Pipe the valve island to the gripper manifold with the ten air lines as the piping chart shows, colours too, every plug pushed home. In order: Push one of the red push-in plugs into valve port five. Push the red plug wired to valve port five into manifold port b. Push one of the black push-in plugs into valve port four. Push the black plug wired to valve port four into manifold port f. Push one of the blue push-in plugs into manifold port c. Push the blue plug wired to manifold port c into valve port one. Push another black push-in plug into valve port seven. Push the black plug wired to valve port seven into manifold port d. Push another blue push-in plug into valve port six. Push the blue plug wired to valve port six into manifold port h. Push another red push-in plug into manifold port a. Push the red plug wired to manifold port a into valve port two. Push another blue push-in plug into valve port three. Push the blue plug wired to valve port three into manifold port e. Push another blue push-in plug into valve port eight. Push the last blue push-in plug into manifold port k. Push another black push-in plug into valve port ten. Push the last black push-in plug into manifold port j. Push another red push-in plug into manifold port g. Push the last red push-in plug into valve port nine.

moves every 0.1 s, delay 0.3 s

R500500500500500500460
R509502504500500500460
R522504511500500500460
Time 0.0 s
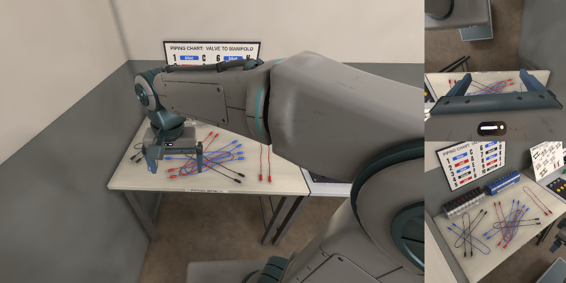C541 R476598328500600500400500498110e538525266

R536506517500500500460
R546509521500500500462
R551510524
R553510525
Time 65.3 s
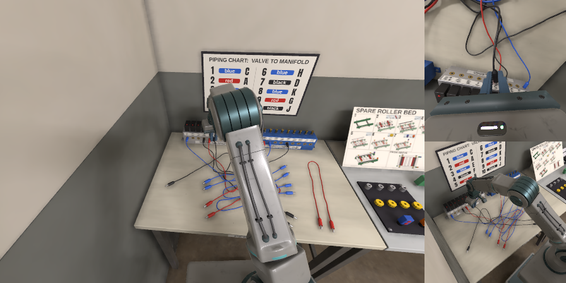C541 R504651422496598518402500478012e512556331

R501530503
R500523501
R500513500
hold
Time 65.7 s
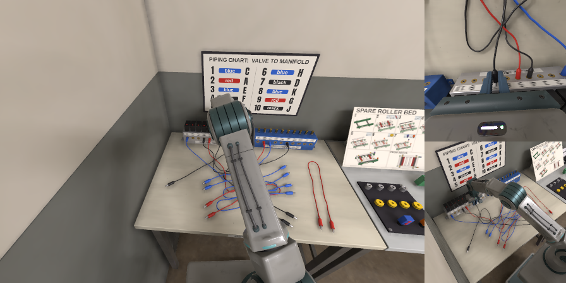C541 R512664432501598518400500508012e511569341

hold
hold
hold
hold
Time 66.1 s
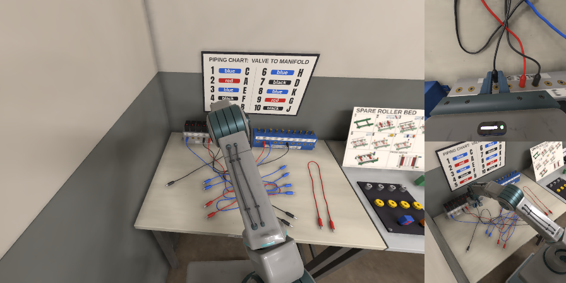C541 R512670433501598519400500508012e510572343

hold
R501500506
R501500511
R501500512
R501500512501500500500
R501500513
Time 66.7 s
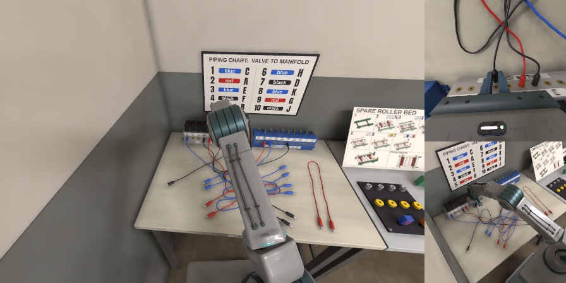C541 R512670434501598519400500508012e511573344

R501500511
R500501511
hold
R500501503
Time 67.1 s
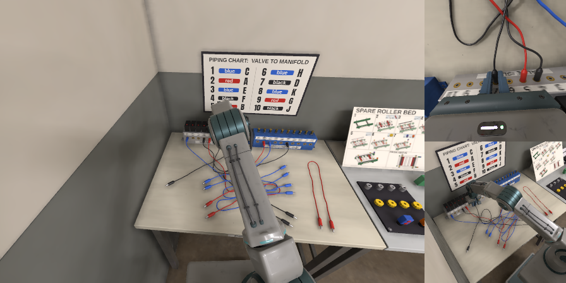C541 R513670437502598517400500508012e511576347

R499501499
hold
hold
R500500499500500500510
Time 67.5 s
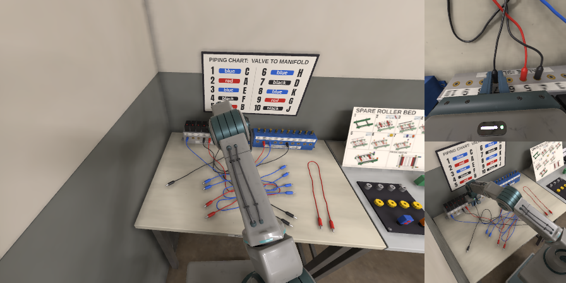C541 R513670438502598518400500508012e512577347

R500500499500500500509
hold
hold
R500498499
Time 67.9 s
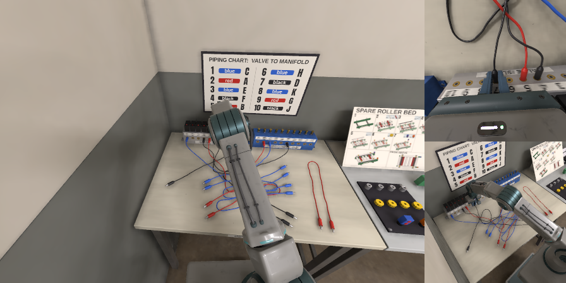C541 R513670438502598519400500508014e511576346

R496487495e495491493
R490475489500497500509e493481486
R480472478500486500500e495471480
R472478470500475500500
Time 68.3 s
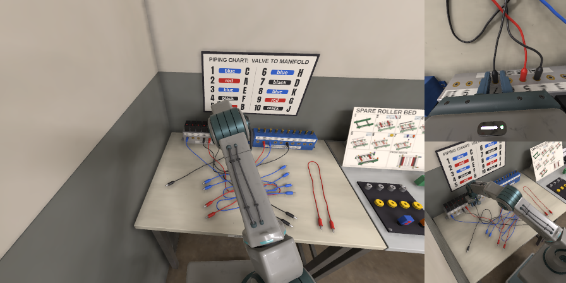C541 R512670437502598519400500508021e511576346

R468486468500469500500
R468492469500467500500
R471496471500467500500
R473497472500467500500
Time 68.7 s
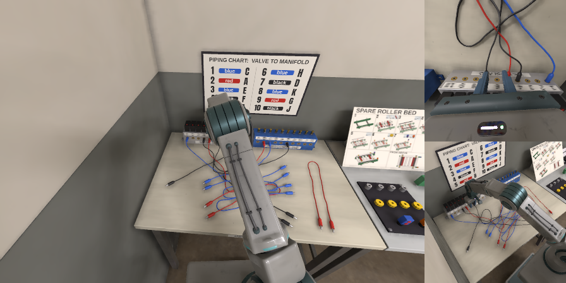C541 R504660429498598519401500488030e509564338

R473499473499467500500
R473501474499467500500
R474501474500468500500
R475501473500468500500
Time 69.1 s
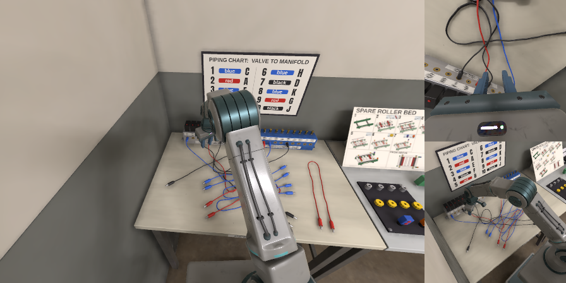C541 R491657416489598516419500442030e512556331

R475502474500467500500
R475503474500467500500
R475504473499467500500
R474504471499468500500
